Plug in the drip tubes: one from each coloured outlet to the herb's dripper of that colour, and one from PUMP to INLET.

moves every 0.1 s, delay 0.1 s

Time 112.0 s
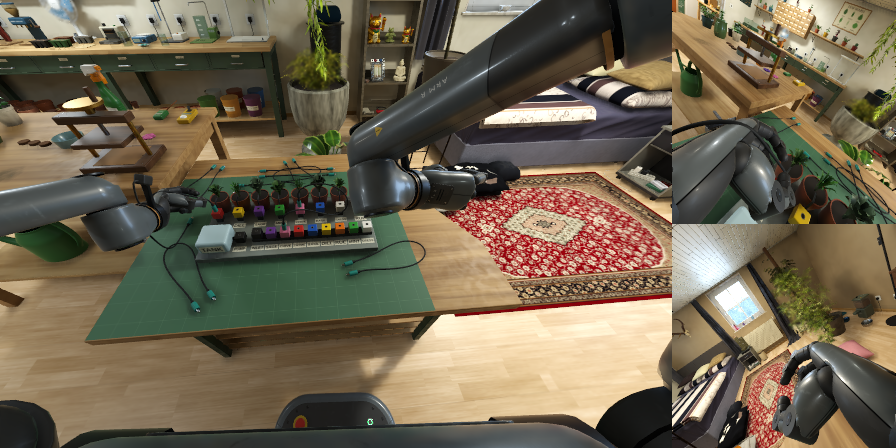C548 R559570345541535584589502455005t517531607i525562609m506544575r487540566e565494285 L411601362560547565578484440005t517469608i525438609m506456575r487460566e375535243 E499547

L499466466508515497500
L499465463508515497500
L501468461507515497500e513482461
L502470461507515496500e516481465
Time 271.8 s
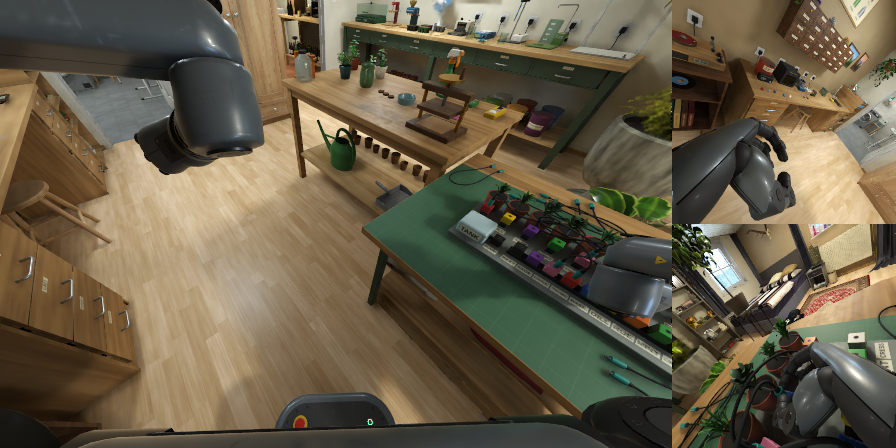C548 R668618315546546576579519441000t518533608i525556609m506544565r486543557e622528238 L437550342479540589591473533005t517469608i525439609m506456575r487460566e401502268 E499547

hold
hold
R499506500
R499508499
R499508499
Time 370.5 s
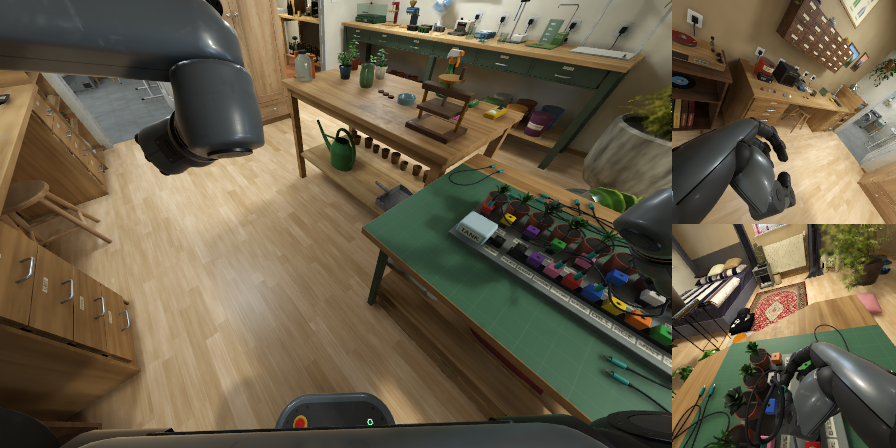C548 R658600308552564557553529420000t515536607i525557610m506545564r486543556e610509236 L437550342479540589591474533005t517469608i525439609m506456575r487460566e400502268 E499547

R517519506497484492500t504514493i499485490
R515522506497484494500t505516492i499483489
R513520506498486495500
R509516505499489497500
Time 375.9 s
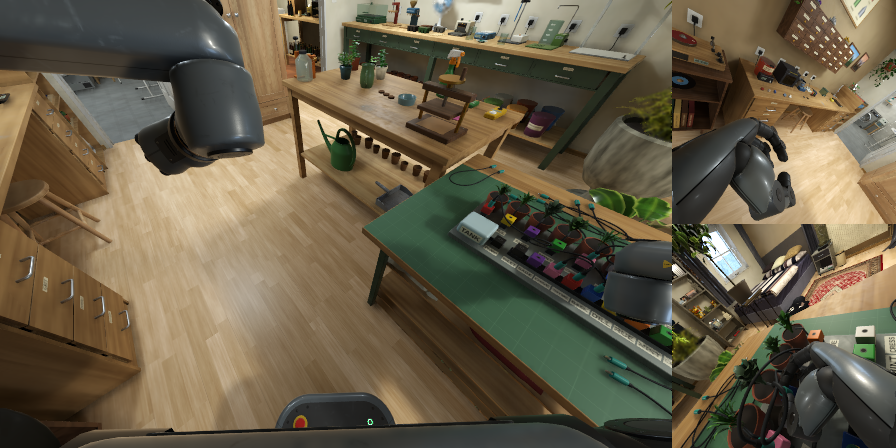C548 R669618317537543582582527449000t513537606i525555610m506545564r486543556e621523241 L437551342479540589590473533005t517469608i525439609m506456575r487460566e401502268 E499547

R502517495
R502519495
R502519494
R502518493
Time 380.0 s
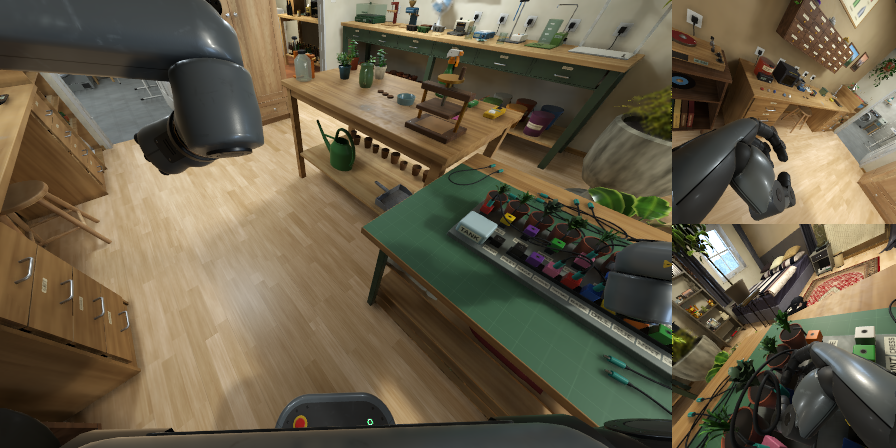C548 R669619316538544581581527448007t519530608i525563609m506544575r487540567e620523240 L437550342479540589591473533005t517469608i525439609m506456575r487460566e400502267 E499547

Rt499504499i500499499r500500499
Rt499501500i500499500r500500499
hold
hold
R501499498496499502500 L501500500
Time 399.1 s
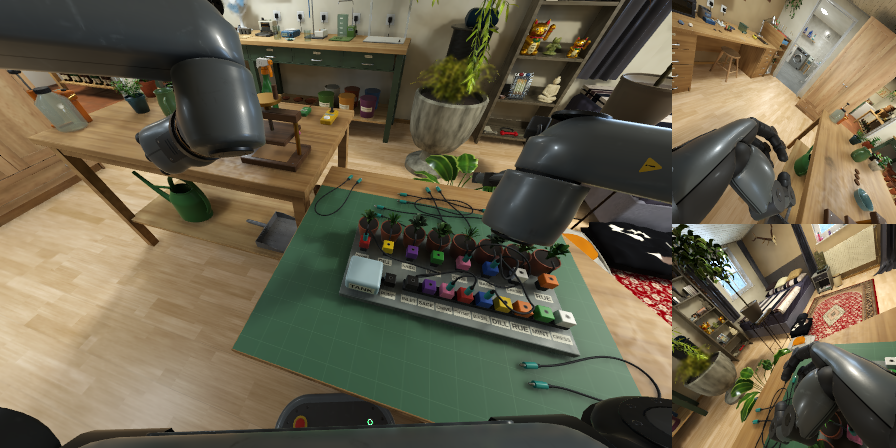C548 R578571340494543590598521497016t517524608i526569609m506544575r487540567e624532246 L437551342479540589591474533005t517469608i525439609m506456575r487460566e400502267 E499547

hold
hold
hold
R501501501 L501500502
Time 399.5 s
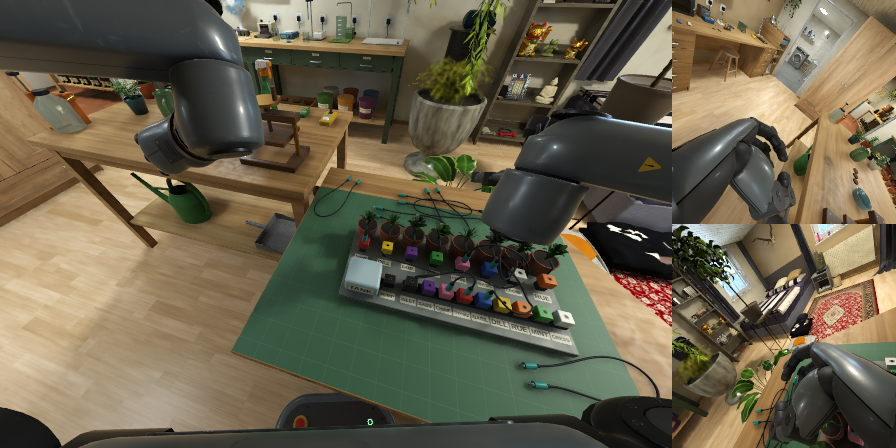C548 R578570341494543590598521497016t517524608i526569609m506544575r487540567e624533248 L437550342479540589591473533005t517469608i525439609m506456575r487460566e400502268 E499547

hold
hold
hold
hold
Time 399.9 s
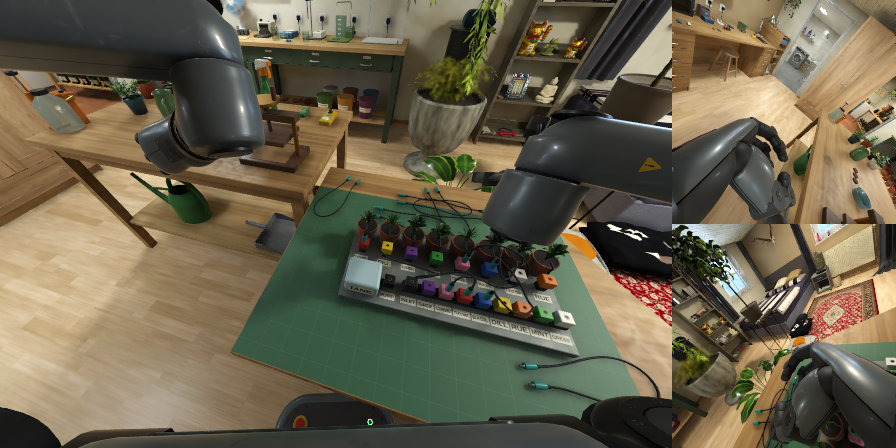C548 R578570341494543590598521497016t517524608i526569609m506544575r487540567e624532247 L437550342479540589591473533005t517469608i525439609m506456575r487460566e400502268 E499547

hold
R500500501500500501500
R500500505501501505500
R500501510503503511500
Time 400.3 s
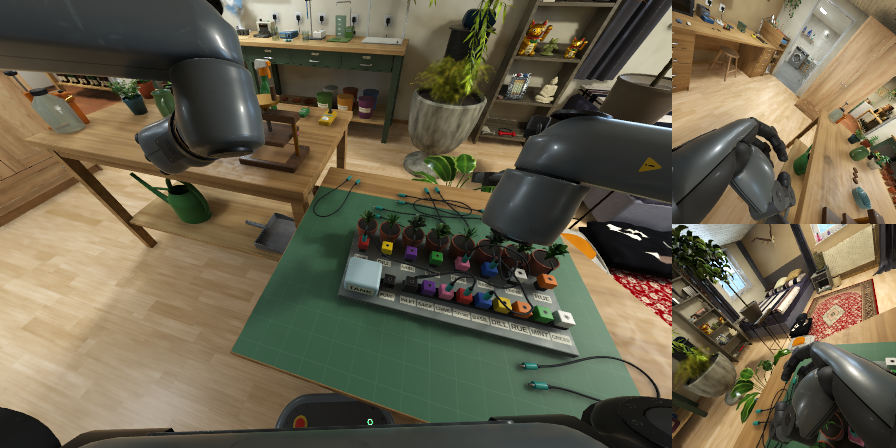C548 R578570341494543590597522497016t517524608i526569609m506544575r487540567e624533248 L437550342479540589591474533005t517469608i525439609m506456575r487460566e400502268 E499547

R500502517505506517500
R500504523506508524500e502515513
R499505529507510530500e501515516
R498507534507512535500e500517519
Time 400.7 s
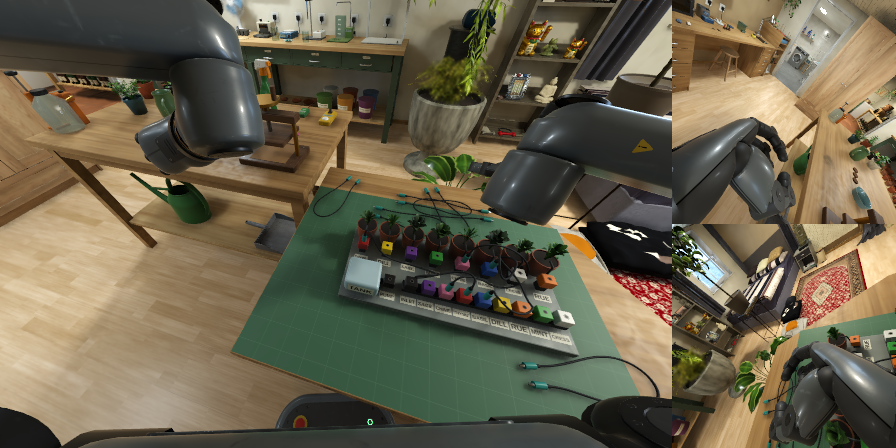C548 R578571349491533594586550490016t517524608i526569609m506544575r487540567e625539253 L437550342479540589591474533005t517469608i525439609m506456575r487460566e400502268 E499547

R497511538507515539500e499522523
R495516542507518542500e498524525
R492521545506520546500e493525530
R487525547504523548500e489524533
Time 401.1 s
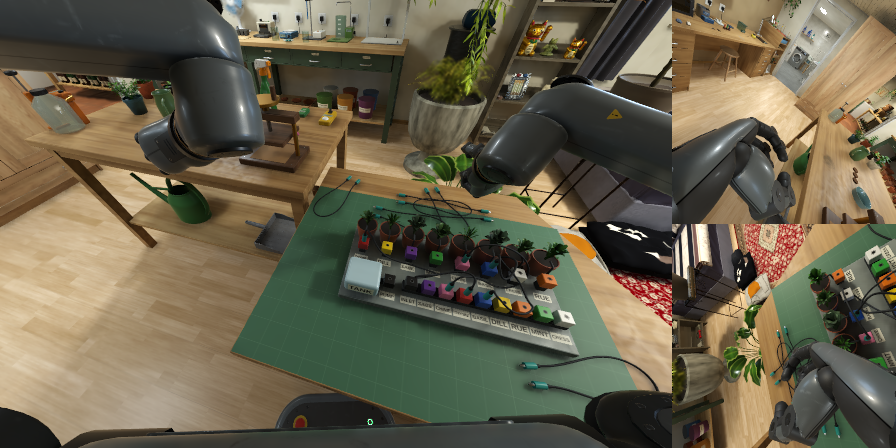C548 R577576367500519598538591482016t517524608i526569609m506544575r487540567e623550265 L437550342479540589591474533005t517469608i525439609m506456575r487460566e400502268 E499547

R483529547501525548500e485522536
R477533547500526548500e481523536
R471535545498527547500e477522536
R465537544496529546500e471518539
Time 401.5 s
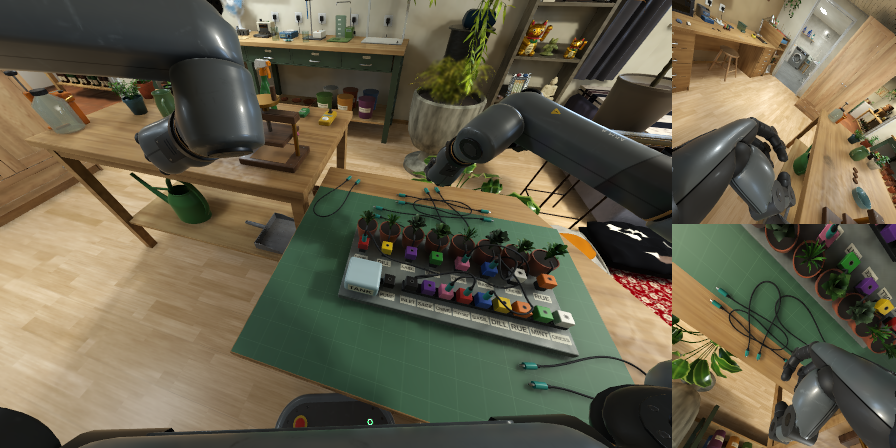C548 R571588385520523595471594483016t517524608i526569609m506544575r487540567e618558277 L437551342479540589591474533005t517469608i525439609m506456575r487460566e400502268 E499547

R461537541494529543500e469514536
R458534537494528540500e466511534
R456531534494527537500e464508531
R456527531494526534500e462506529
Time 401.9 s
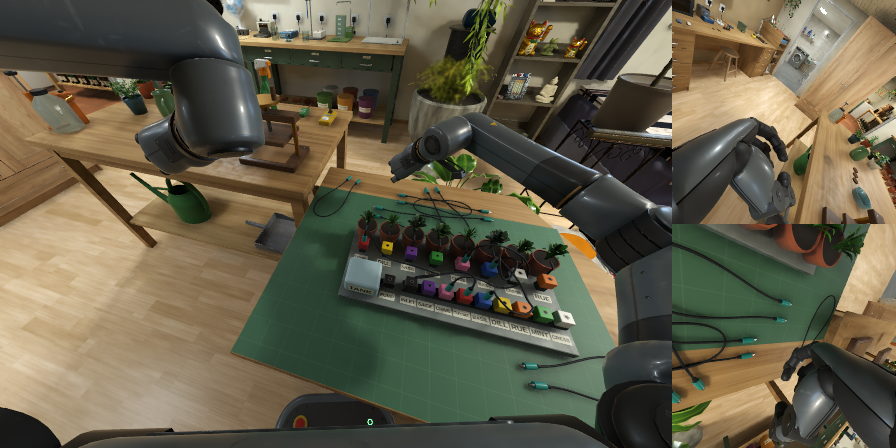C548 R553607404537552577414550507016t517524608i526569609m506544575r487540567e600565297 L437551342479540589591473533005t517469608i525439609m506456575r487460566e401502268 E499547

R458522529495525531500e462504525
R462516526496523527500e464502520
R465511523497521524500e466500516
R469506519499518521500e470498514
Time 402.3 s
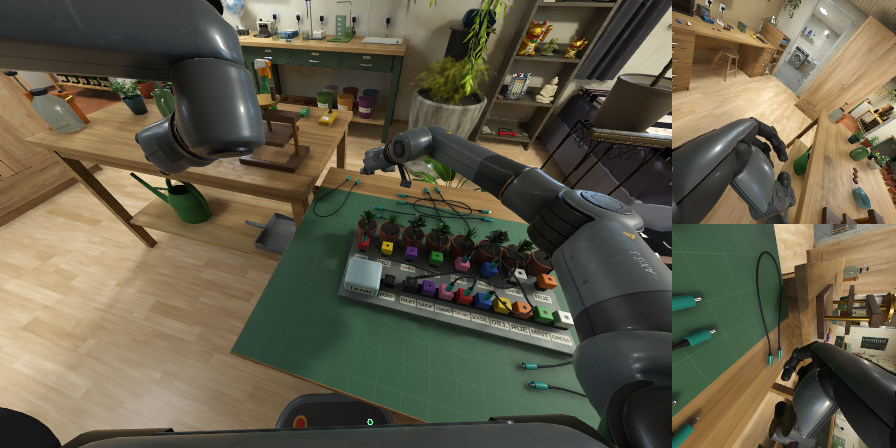C548 R537616415535572561408515535016t517524608i526569609m506544575r487540567e587566305 L437550342479540589591474533005t517469608i525439609m506456575r487460566e401502268 E499547

R474503517500515518500e474499510
R479500514500512515500e478499507
R483499511500509512500e482499505
R489498508501506508500e487498505
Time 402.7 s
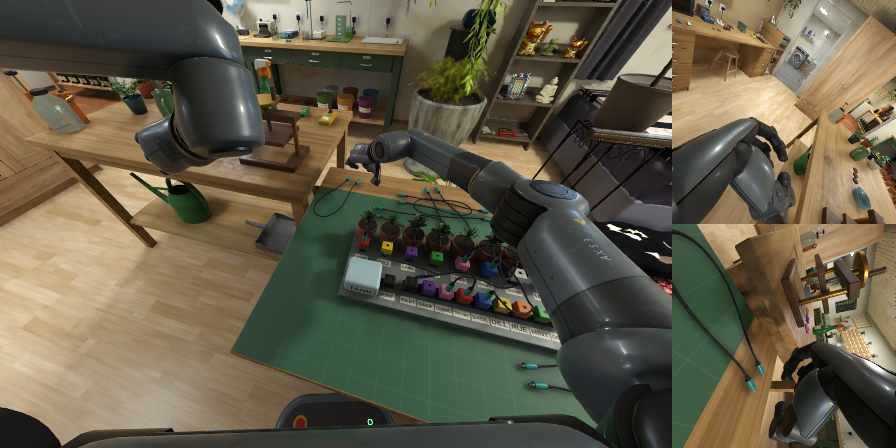C548 R525618423526582552419489557016t517524608i526569609m506544575r487540567e573565310 L437550342479540589591473533005t517469608i525439609m506456575r487460566e401502268 E499547

R494499505501504504500e493500501
Re497500501
hold
hold
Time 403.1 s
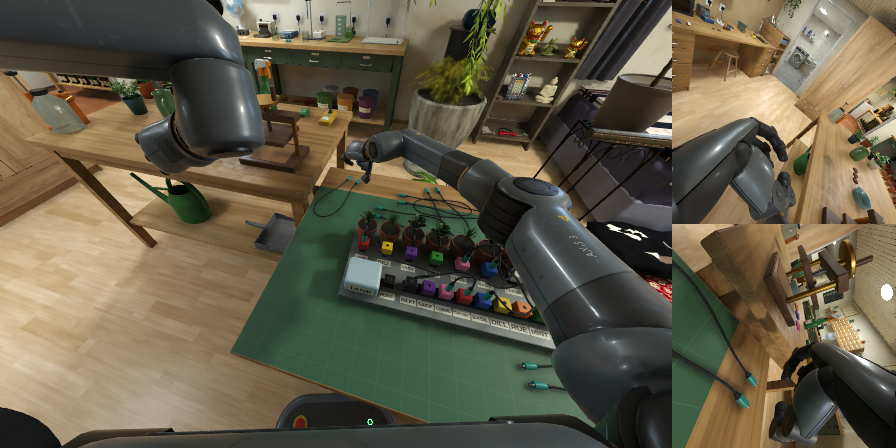C548 R522617425524583551423485561016t517524608i526569609m506544575r487540567e571564311 L437550342479540589591474533005t517469608i525439609m506456575r487460566e400502268 E499547

hold
Rt500503500i500497500
Rt500505500i500495500
Ri500495500
Ri500495500
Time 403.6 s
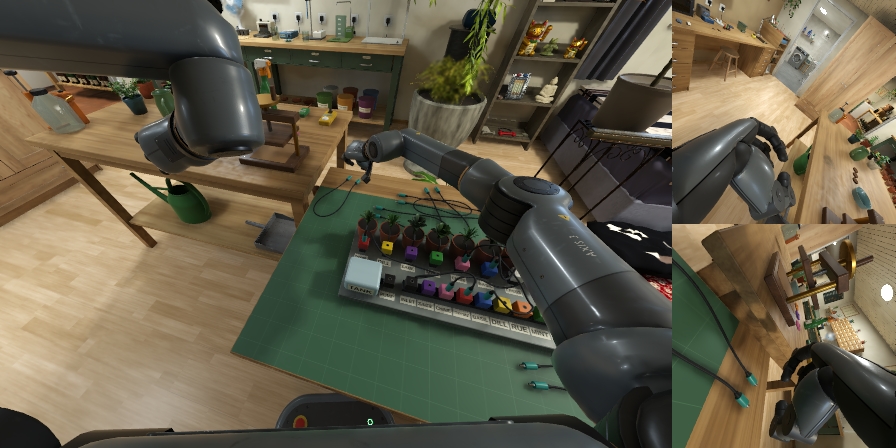C548 R522617425524582551422485561011t517527608i526565609m506544575r487540567e571564311 L437550342479540589591473533005t517469608i525439609m506456575r487460566e400502268 E499547

Rt500502500
hold
hold
Rt500501498i500497498m500500499r500500499
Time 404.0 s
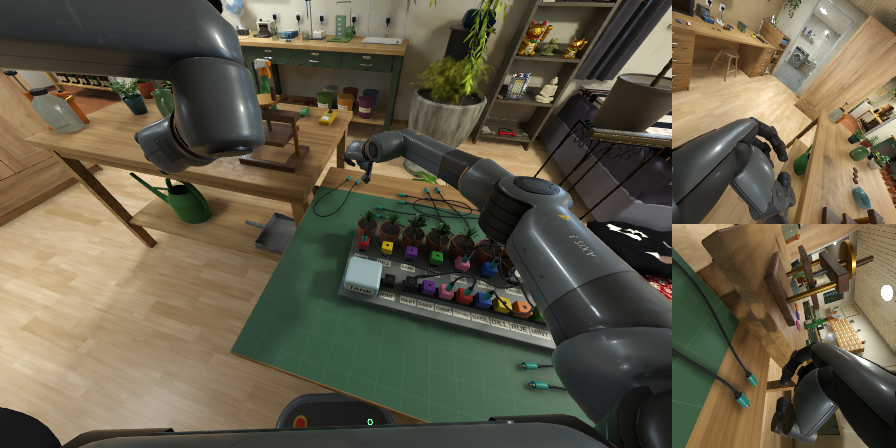C548 R522617425524582551422485561005t518530607i525560608m506544575r487540566e571564311 L437550342479540589591474533005t517469608i525439609m506456575r487460566e400502268 E499547

Rt500499500i500500499m500500499r500500499
Rt500500499i500499499
Rt500501501i500502501m500500501r500500501
Ri500501501m500500501
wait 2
R501505500500504500500
R502511499500509500500
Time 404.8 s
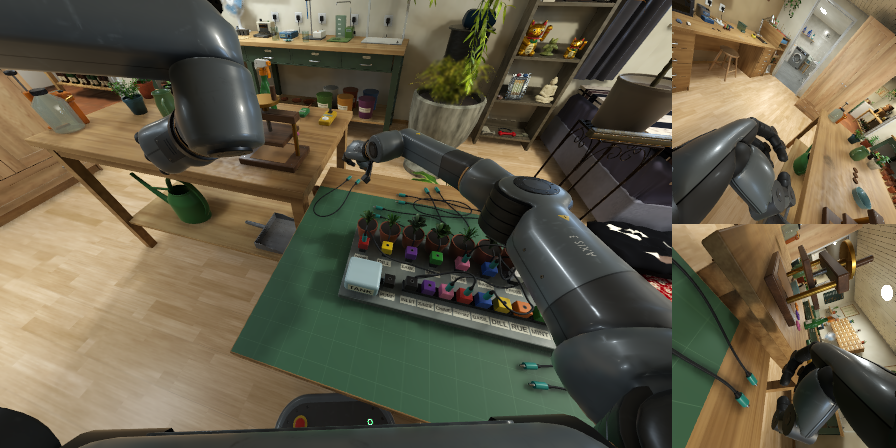C548 R523618425525582551424485563005t518531608i525562609m506544575r487540567e571564311 L437550342479540589591474533005t517469608i525439609m506456575r487460566e400502268 E499547

R502513499500512500500
R503513500500512500500
R503519500500508500500
R502525499
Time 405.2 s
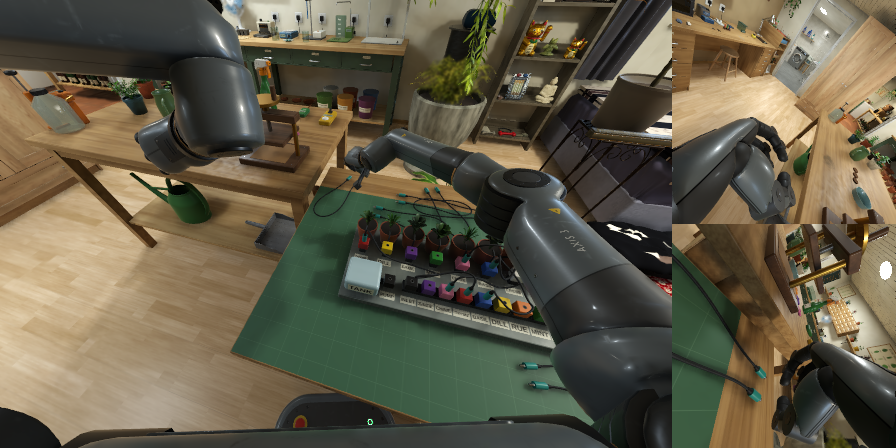C548 R524623424532582547434484573005t518531608i525562609m506544575r487540567e568562312 L437550342479540589591473533005t517469608i525439609m506456575r487460566e401502268 E499547

R501523499
R500515500
R498511501
R497509502
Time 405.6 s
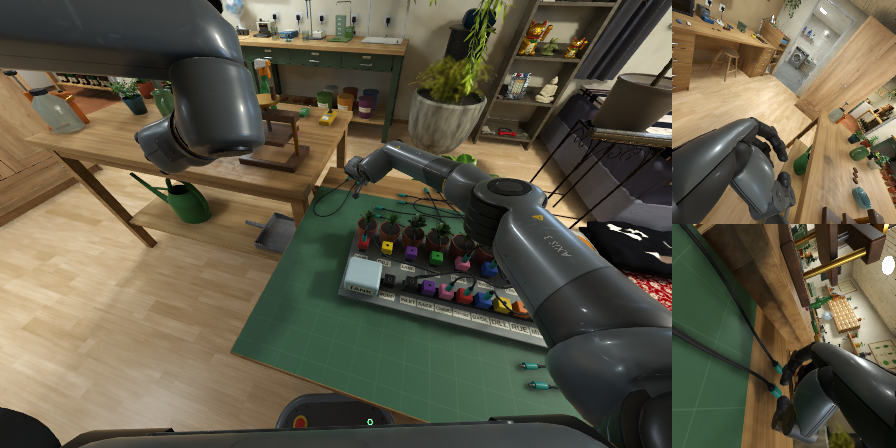C548 R524633424532582546434484574005t518531608i525562609m506544575r487540567e564567312 L437550342479540589591474533005t517469608i525439609m506456575r487460566e400502268 E499547

R497509501
R499508501
R500505500
R501503500
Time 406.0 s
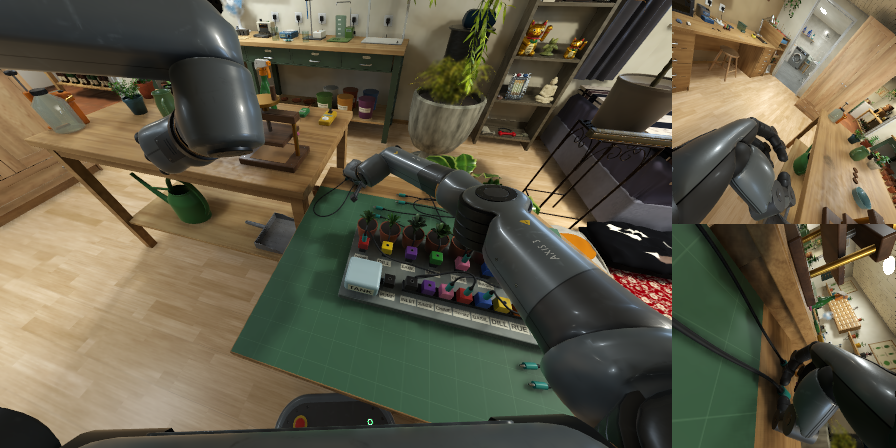C548 R523635425532582546434484574005t517531608i525561609m506544575r487540567e561569312 L437550342479540589591473533005t517469608i525439609m506456575r487460566e400502268 E499547

hold
hold
R501501501t500504500i500495500
R501500501
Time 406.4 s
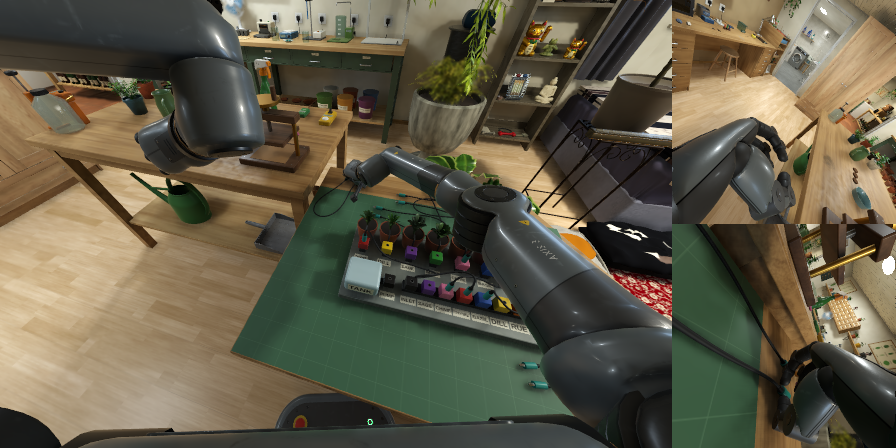C548 R523635425532582546434484574004t517532608i525560609m506544575r487540567e561569312 L437550342479540589591473533005t517469608i525439609m506456575r487460566e400502268 E499547

R501500501t500504500i500495500
Rt500501499i500498499
Rt501507496i499493496m500500497r500500497
Rt502513493i499488492
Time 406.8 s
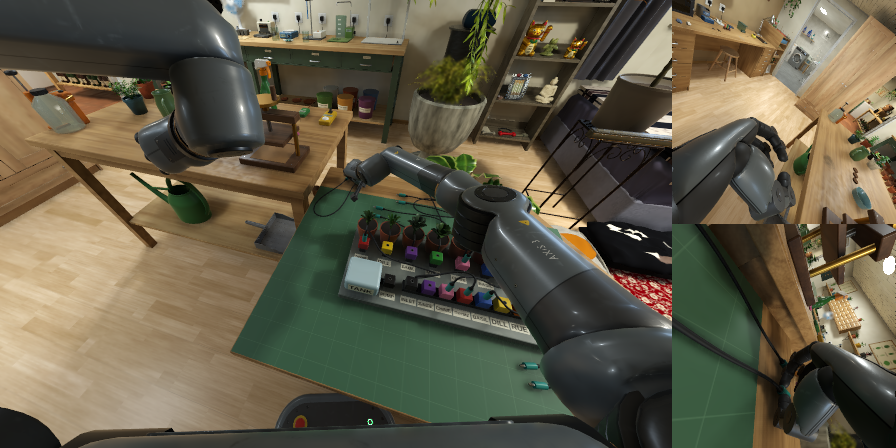C548 R523635425532582546434484574000t517534607i525557609m506544574r487540566e561569312 L437550342479540589591474533005t517469608i525439609m506456575r487460566e400502268 E499547

R500498500t502508496i500492495m500500497r500500497
R500487499498500500500t502505498i500494496m500500497r500500497
R501473497496501500500m500500497r500500497
R502460492493502501500i500493496m500500497r500500497
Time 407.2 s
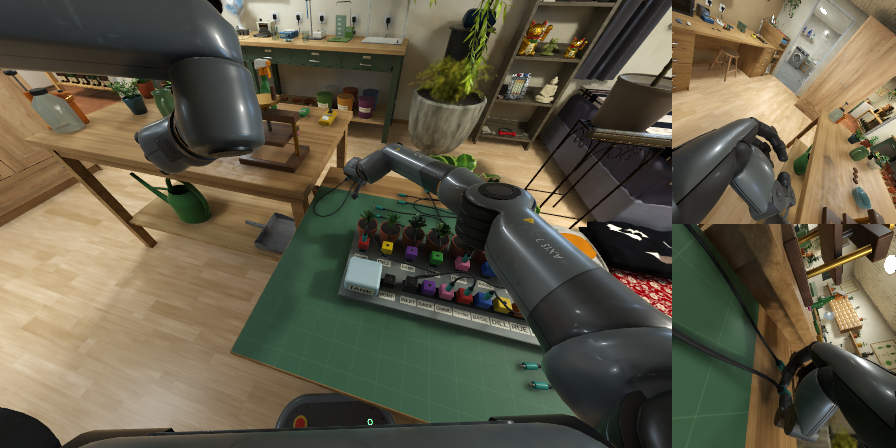C548 R524630424533584544435487575000t517535607i525557609m506544570r487540562e564566312 L437550342479540589591474533005t517469608i525439609m506456575r487460566e400502268 E499547

R502453487491502502500i500494496m500500497r500500497
R503451482490501502500t502507497i500492495m500500497
R503452478490500503500t502508496i499491494m500500497r500501497
R504454475489500503500t502510495i499489493m500500497
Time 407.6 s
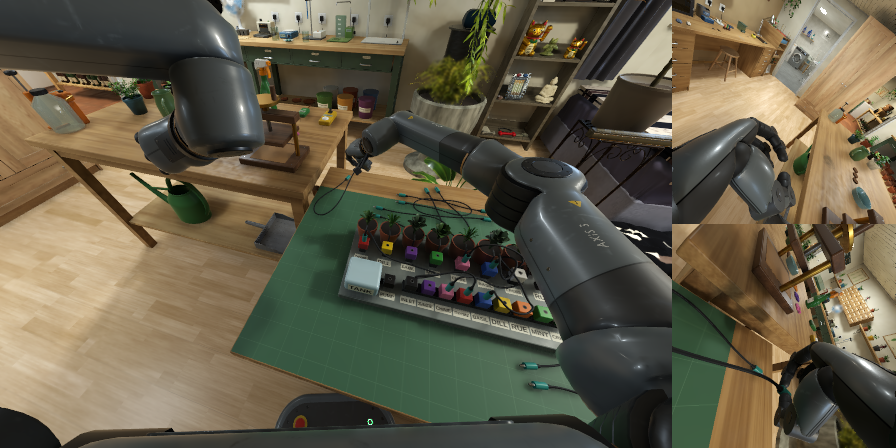C548 R524610417530590531437494577000t517535607i525557609m506544566r487541559e574554311 L437550342479540589591474533005t517469608i525439609m506456575r487460566e400502268 E499547

R505457471488500503500t502511494i499488492
R505462466488499502500t503513494i499487491m500501498r500501499
R506466462487499501500i499486491
R508473458486498500500t504514494i499485490r500501499
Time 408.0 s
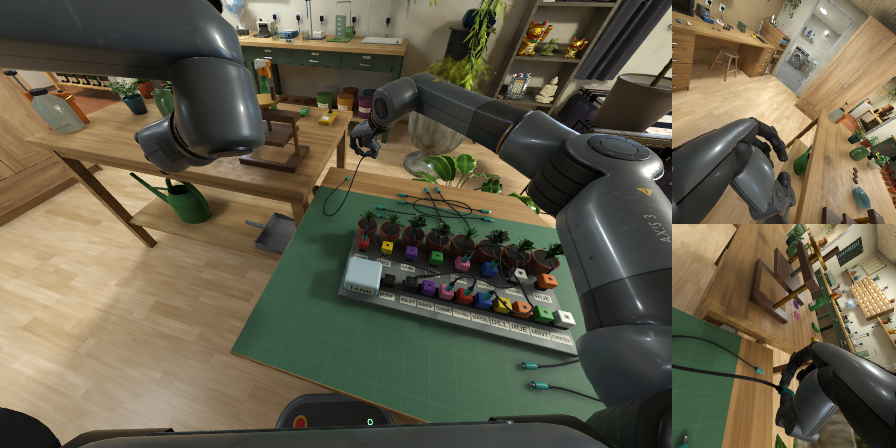C548 R526593402527595516436505577000t516536606i525557608m506545564r487542557e583546307 L437550342479540589591474533005t517469608i525439609m506456575r487460566e400502268 E499547

R509479456485497499500e518484490
R510485454484497497500
R510488452484497496500
R509491451484496495500
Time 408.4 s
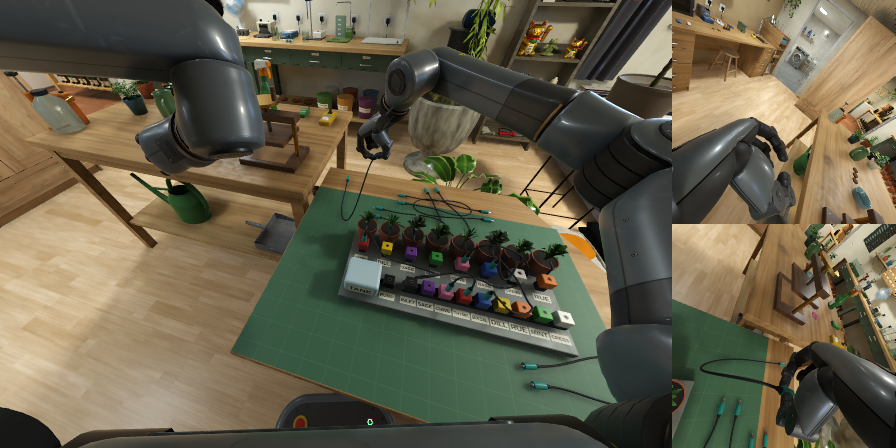C548 R530586382530595497433523571000t515537606i525557609m506545564r486543556e591540302 L437551342479540589591474533005t517469608i525439609m506456575r487460566e400502268 E499547

R508494451484495495500
R507500451484494494500
R505505452484493494500
R503510460486494495500
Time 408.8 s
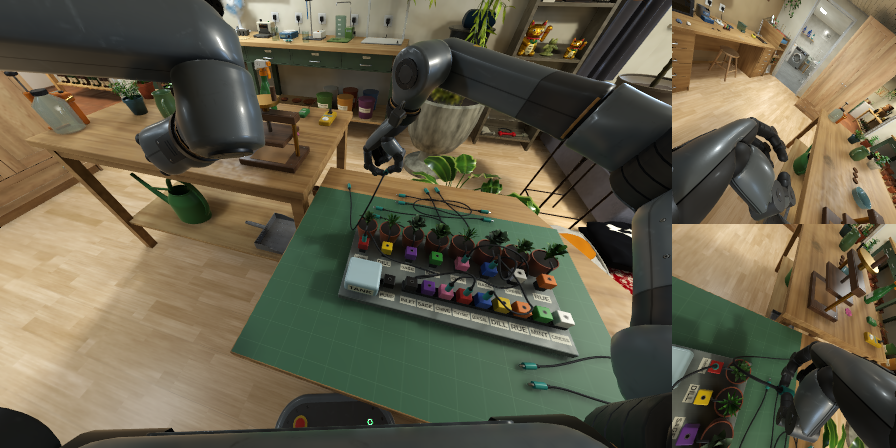C548 R533586360538590479430543557000t515537606i525557609m506545564r486543556e596538299 L437551342479540589591474533005t517469608i525439609m506456575r487460566e400502268 E499547

R502512471489496496500
R501508484493498498500
R500503494t505511496i499486491
Rt504507498i499489493m500500499
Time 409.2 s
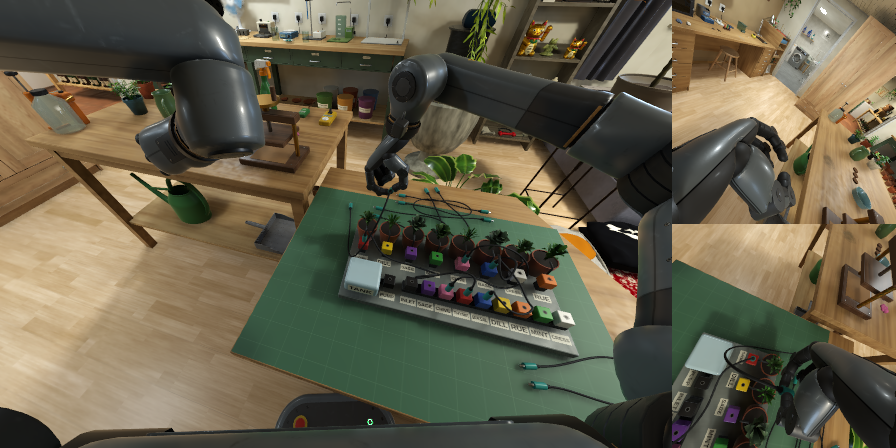C548 R534589352542586471430551550000t515537606i525557609m506545564r486543556e597539298 L437551342479540589591474533005t517469608i525439609m506456575r487460566e400502268 E499547

Rt504504499i499492495
hold
R500500501
R500500503 B498500500
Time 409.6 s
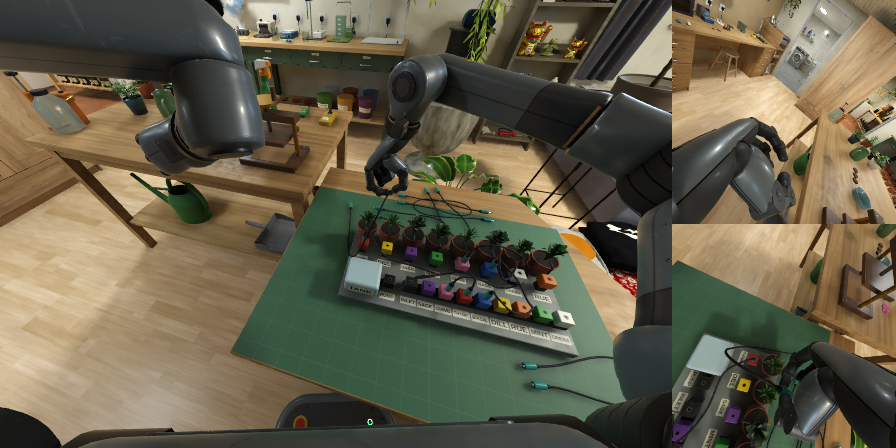C548 R534589352542586471430551550000t517535607i525557609m506545563r486543556e597539298 L437551342479540589591474533005t517469608i525439609m506456575r487460566e400502268 E499547

R500499505 B495500500
R500499507 B492500500
R499499509 B489500501
R499500512500499500500 B487500501
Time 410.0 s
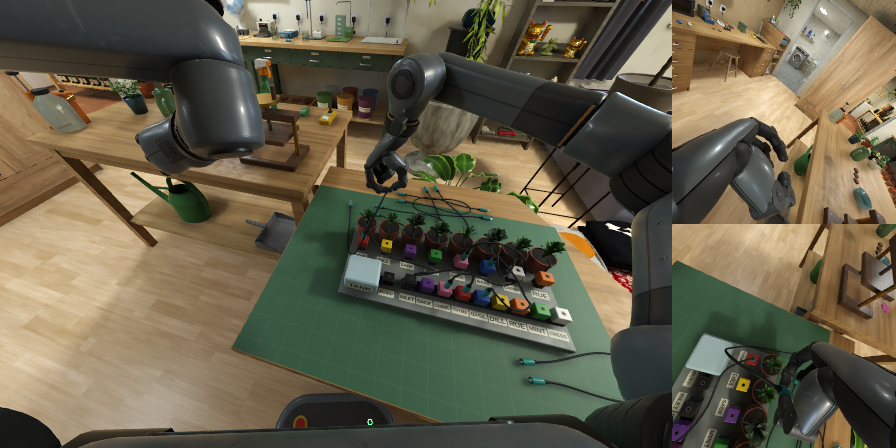C548 R534589355542586471430551550000t517535607i525557609m506545563r486543556e595540300 L437551342479540589591474533005t517469608i525439609m506456575r487460566e400502268 E499547

R499500514 B486500501
R499500514 B486500500
R500500514 B486500500
R500500513 B487500500
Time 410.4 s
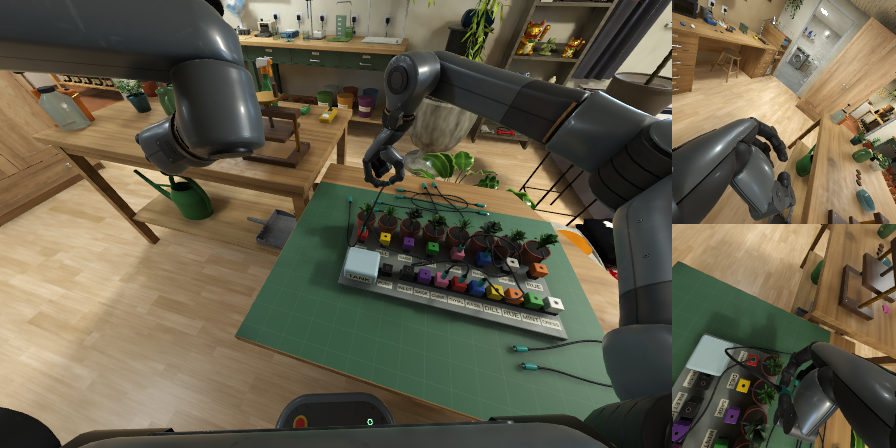C548 R534589362542586471429551549000t517535607i525557609m506545563r486543556e591540303 L437551342479540589591474533005t517469608i525439609m506456575r487460566e401502268 E499547

R500499512 B488500500
R499500511 B489500500
R499500509 B491500500
R500500506 B494500500
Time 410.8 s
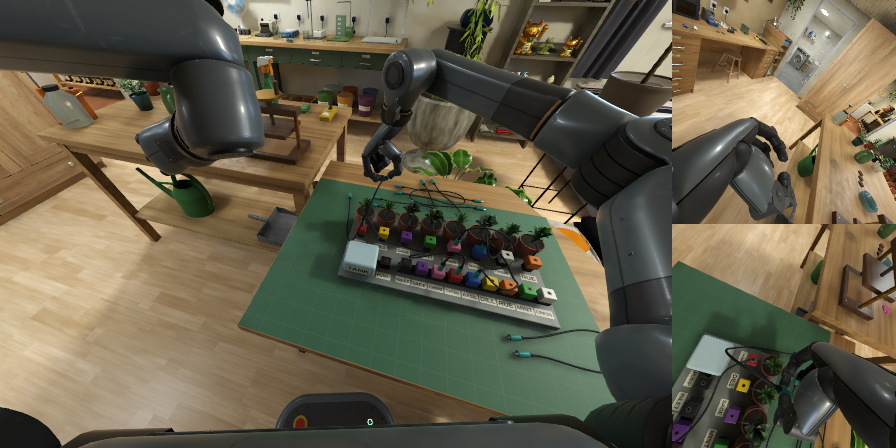C548 R533589366542586471430551549000t517535607i525557609m506545563r486543556e588541305 L437551342479540589591474533005t517469608i525439609m506456575r487460566e401502268 E499547

hold
hold
hold
hold
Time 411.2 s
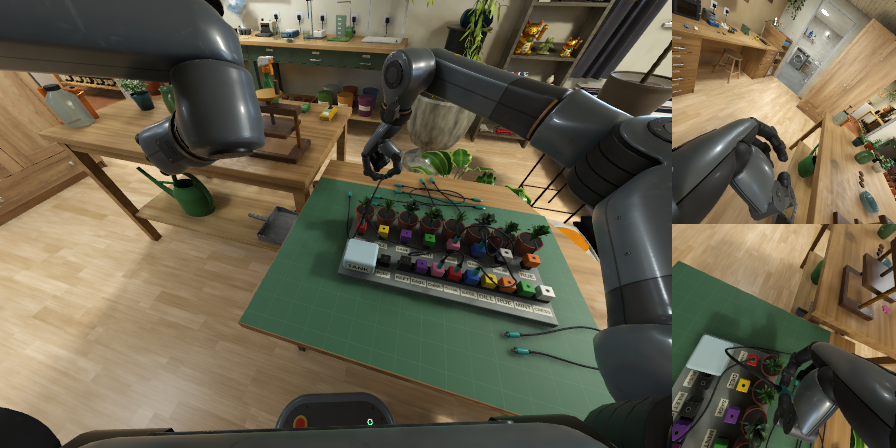C548 R534589367542586471430551549000t517535607i525557609m506545563r486543556e587541305 L437551342479540589591474533005t517469608i525439609m506456575r487460566e400502268 E499547

hold
hold
hold
hold
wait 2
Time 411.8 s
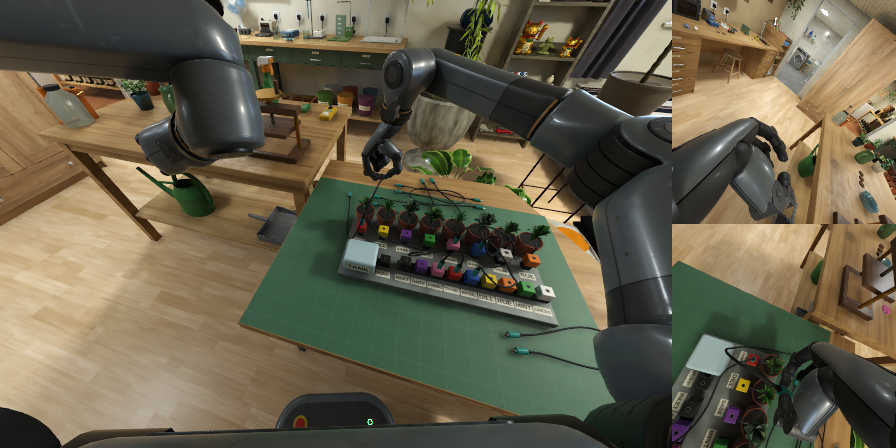C548 R534589367542586471430551549000t517535607i525557609m506545563r486543556e587541305 L437551342479540589591474533005t517469608i525439609m506456575r487460566e400502268 E499547

R500500499500499500500
R500500499499496501500
R499500498498493501500
R499500496497490501500
R499501495497486502500
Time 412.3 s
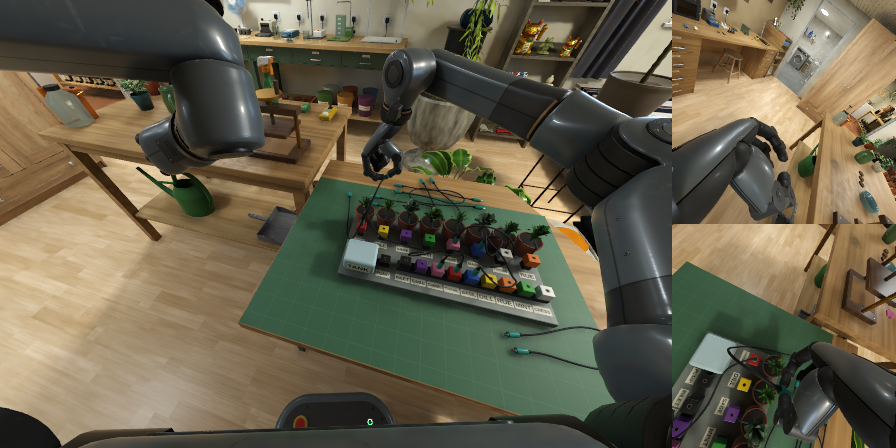C548 R534589367543586473426551544000t517535607i525557609m506545563r486543556e587541305 L437551342479540589591474533005t517469608i525439609m506456575r487460566e400502268 E499547

R499501495496483503500e498500501
R500501495495480502500e495498502
R500500494494478502500e493498503
R499500494493475502500e491500504
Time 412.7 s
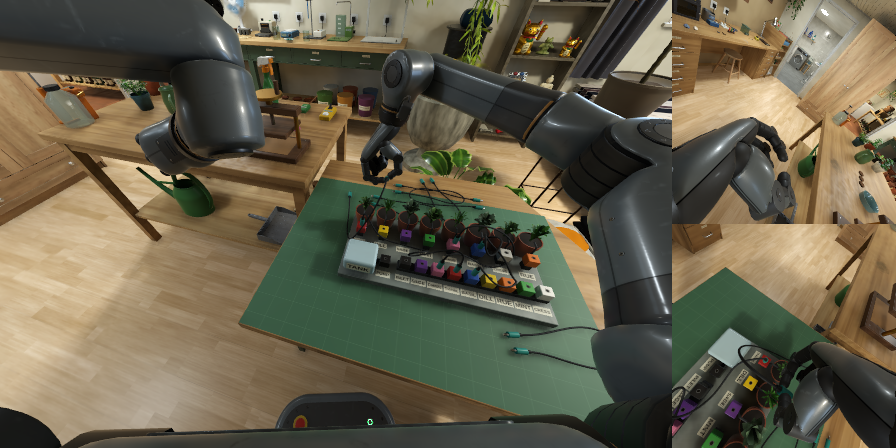C548 R533589364547586480416551517000t518535607i525557609m506545563r486543556e585541306 L437551342479540589591474533005t517469608i525439609m506456575r487460566e400502268 E499547

R500499494492473502500e488498505
R500500494491470500500i499491494m500500501e484497506
R501499494491467499500t501508498i499489493e481495507
R500498494490464498500t502510496i499488491e479493506
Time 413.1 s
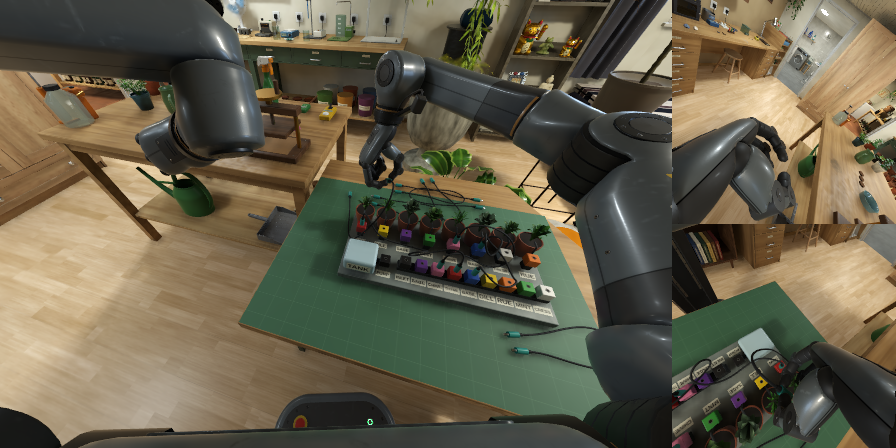C548 R533589362552585491417549474000t518535607i525557609m506545563r486543556e579540308 L437551342479540589591474533005t517469608i525439609m506456575r487460566e400502268 E499547

R501498494489462496500t502512495i499487491e476492506
R500497494489460495500t503514494i499486489e476491505
R500497494490457493500t504515493i499484488e479487502
R501497494491453490500e481481500
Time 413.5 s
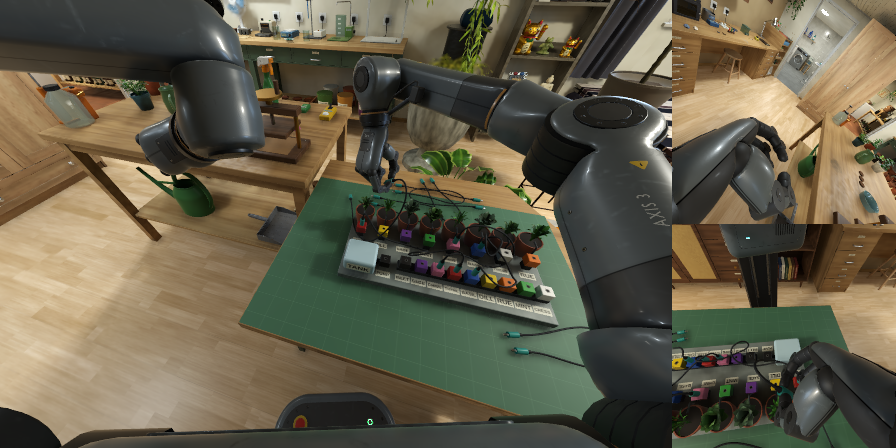C548 R534588360557581511450545426000t516535607i525556609m506545564r486543556e569536310 L437551342479540589591474533005t517469608i525439609m506456575r487460566e401502268 E499547

R501497493492450487500t504514494e485476496
R500497492494449486500e491472493
R500497492497452486500e497471490
R501498492499458487500e501472489
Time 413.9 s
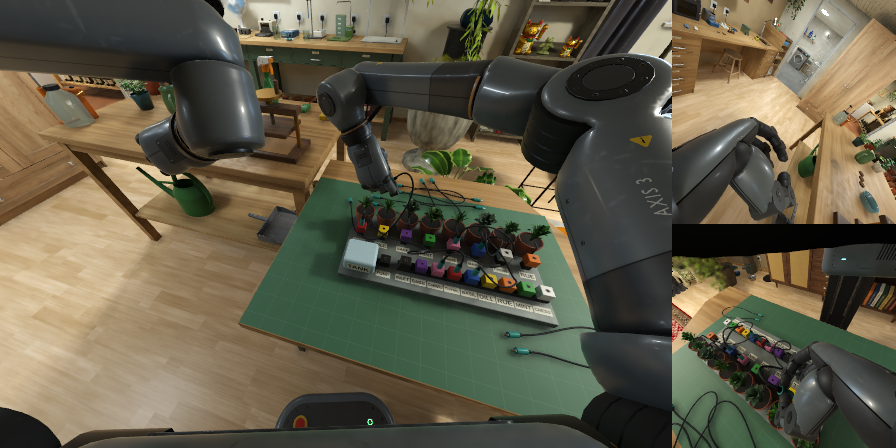C548 R534587359554574541514540409000t516536607i525556609m506545564r486543556e566527308 L437551342479540589591474533005t517469608i525439609m506456575r487460566e401502268 E499547

R502499492501464488500e504475488
R502499493502468489500e506478488
R501500492503471491500e507481488
R501500491504473492500e509483488
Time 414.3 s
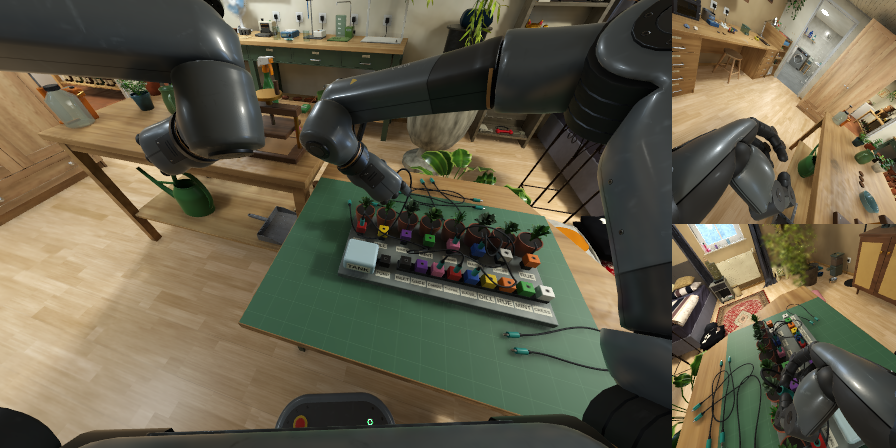C548 R534586356532564570572531438000t516536607i525556609m506545564r486543556e568514302 L437551342479540589591474533005t517469608i525439609m506456575r487460566e401502268 E499547

R502500491504476492500e509485488
R503501492504479493500e509487489
R503501492504482495500e509489490
R503501492505484496500e508491490
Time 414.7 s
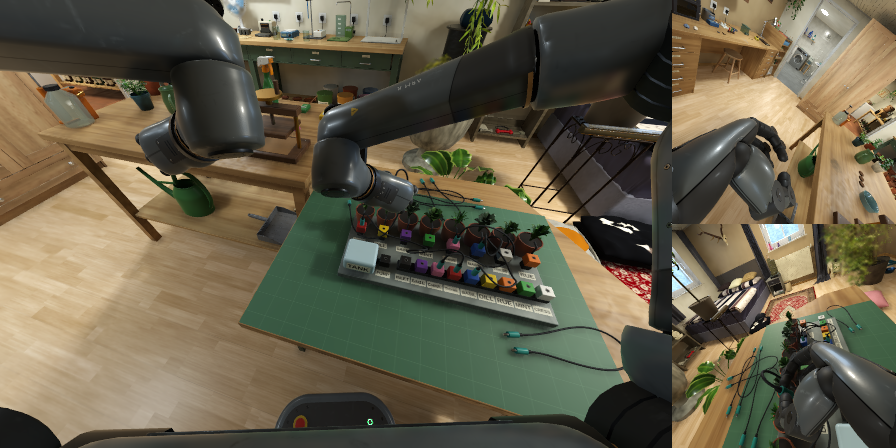C548 R534586353512556582592525470000t516536607i525556609m506545564r486543556e572508297 L437551342479540589591473533005t517469608i525439609m506456575r487460566e401502268 E499547

R503501492504486496500
R502501493504489497500
R503501494503491498500
R502501495502493498500
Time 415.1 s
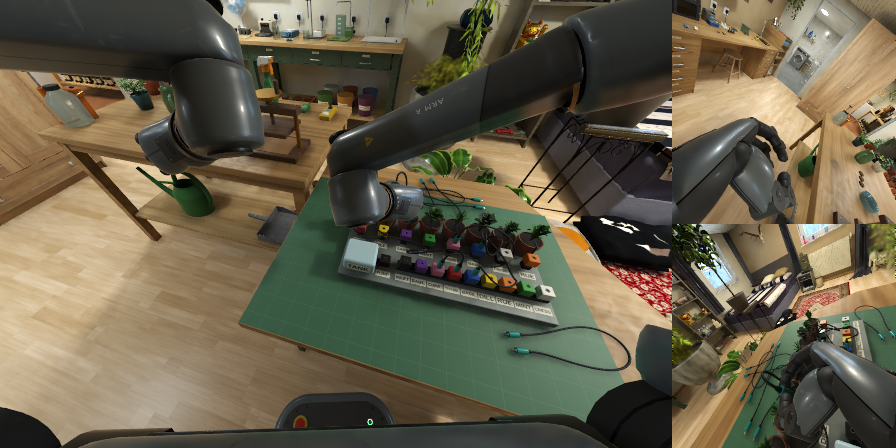C548 R534586350498551586597521490000t516536607i525556609m506545564r486543556e575506294 L437550342479540589591473533005t517469608i525439609m506456575r487460566e400502268 E499547

R502501497502496499500t504511496i499487490
Rt504509497i499488491m500500499
R500500499t503504499i499491494
hold
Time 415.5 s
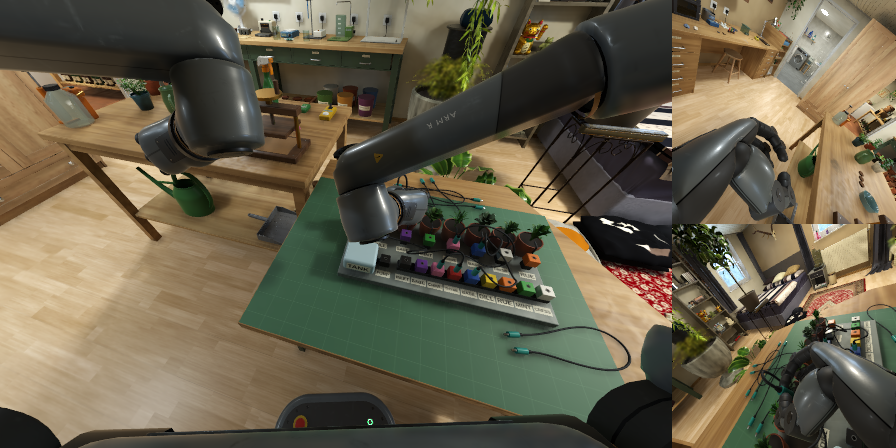C548 R535586349493549587598520496000t517535607i525556609m506545563r486543556e576505293 L437550342479540589591473533005t517469608i525439609m506456575r487460566e400502268 E499547

hold
Rt502506498i499492494
hold
R500502500500499499500
